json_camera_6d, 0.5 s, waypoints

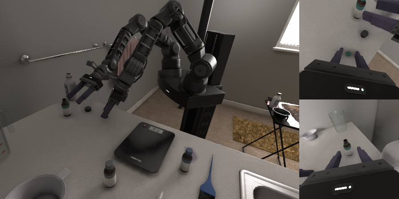R -362 -4 755, -52 71 -47, -84 -32 44, 61. L -209 60 742, -55 74 39, -4 -49 87, 46. Camera 456, 8 -87 -48
{"right": {"position": [-0.362, -0.004, 0.755], "rotation": [-0.165, -0.621, -0.766, -0.837, -0.323, 0.442], "gripper": 0.061}, "left": {"position": [-0.209, 0.060, 0.742], "rotation": [-0.835, -0.464, -0.295, -0.038, -0.487, 0.873], "gripper": 0.046}}

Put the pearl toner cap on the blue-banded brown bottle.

{"right": {"position": [-0.363, -0.003, 0.755], "rotation": [-0.164, -0.622, -0.766, -0.837, -0.323, 0.442], "gripper": 0.061}, "left": {"position": [-0.210, 0.069, 0.747], "rotation": [-0.835, -0.466, -0.293, -0.035, -0.487, 0.873], "gripper": 0.046}}
